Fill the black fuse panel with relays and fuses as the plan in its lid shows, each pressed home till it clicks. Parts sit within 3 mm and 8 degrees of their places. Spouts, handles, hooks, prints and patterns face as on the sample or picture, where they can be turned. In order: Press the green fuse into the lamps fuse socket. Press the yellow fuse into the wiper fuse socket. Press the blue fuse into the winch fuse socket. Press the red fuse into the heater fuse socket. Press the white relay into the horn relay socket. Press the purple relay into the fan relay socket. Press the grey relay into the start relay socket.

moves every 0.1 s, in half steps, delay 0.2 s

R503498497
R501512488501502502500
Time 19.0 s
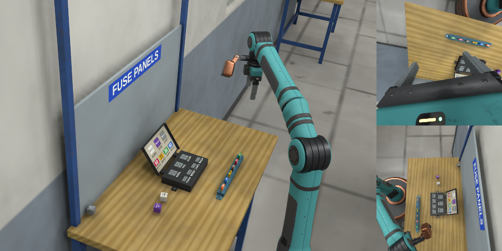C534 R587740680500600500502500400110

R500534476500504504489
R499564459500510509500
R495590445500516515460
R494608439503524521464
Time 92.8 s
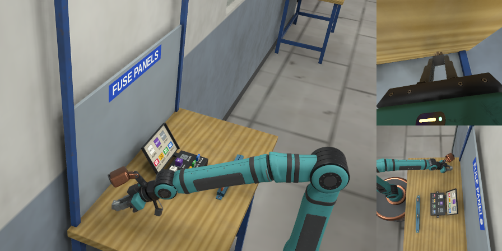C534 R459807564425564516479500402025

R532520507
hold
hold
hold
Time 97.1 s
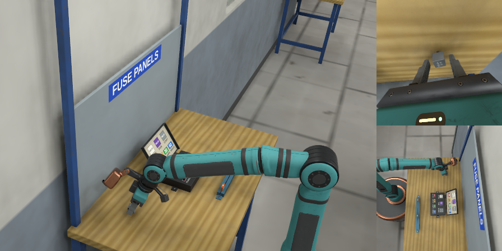C534 R469814567463592508479500402048

R502498499501498502460
R502498499501498502460
R502498499500500500467
R502498499500500500500
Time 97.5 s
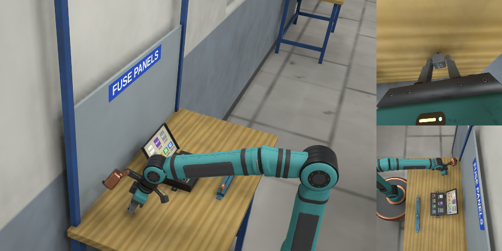C534 R469815567462592508480500402026

hold
hold
R502482499
R503464501
R510436513500496500500
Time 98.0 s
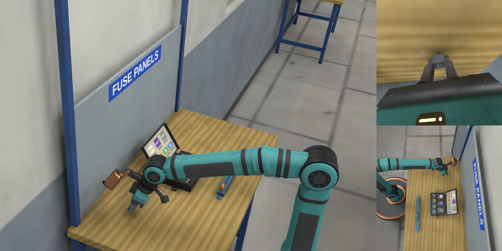C534 R469815567462592508480500402025

R520418530500490500500
R537412558500474500500
R552418580500460500500
R563434599500448500500
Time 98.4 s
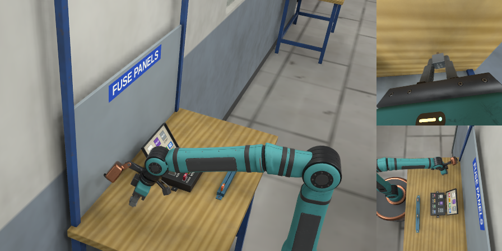C534 R471805570462592506483500401025

R569446609500442500500
R574458614500440500500
R575466617500438500500
R578476618500438500500
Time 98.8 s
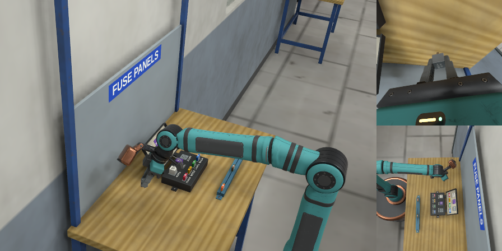C534 R479795583462592497507500400025

R579482620500436500500
R581490619499436498500
R579494620499438498500
R581502621501438497500
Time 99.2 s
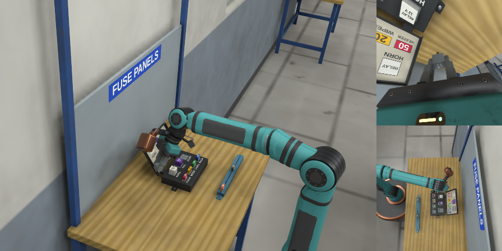C534 R493790605465592482545500411025

R581506621501438497500
R581516619501436497500
R580524618499438498500
R575538611499446498500
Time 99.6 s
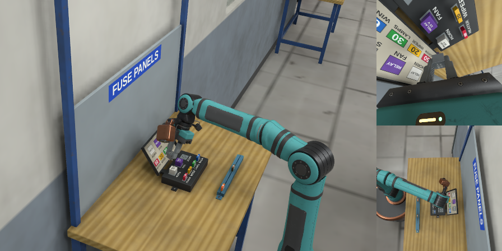C534 R506791625473592471573500432025

R567548599501458497500
R548554573501472497500
R531552545501484497500
R516538521
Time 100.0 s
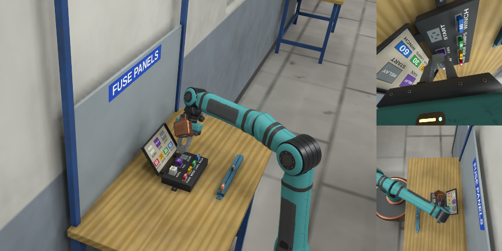C534 R517797642483592464590500456025

hold
hold
hold
hold
